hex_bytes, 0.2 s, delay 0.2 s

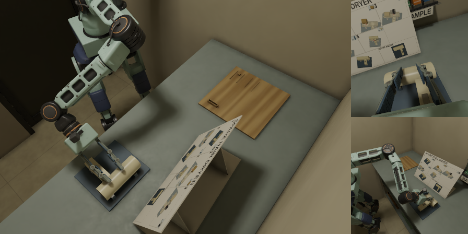R -260 855 381, 63 57 -53, -65 0 -76, 46. Base. Camera 1770, -4 82 58, 100 5 0

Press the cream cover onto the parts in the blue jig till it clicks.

80D7FF7F37FD80B801A8F800800800
